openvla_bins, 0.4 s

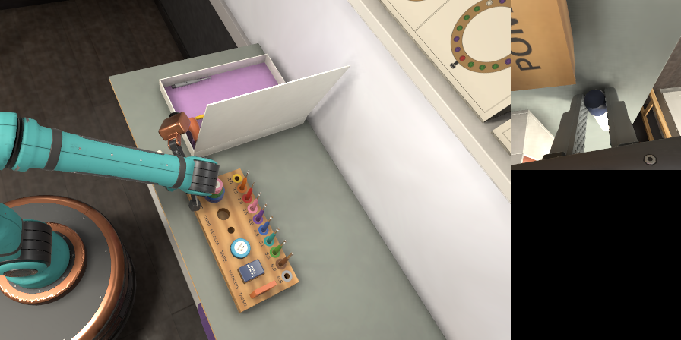R -237 7 1035, -48 -4 88, -79 46 -41, 20. Camera 1743, 18 -46 -87

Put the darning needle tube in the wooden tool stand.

133 121 109 124 132 123 34
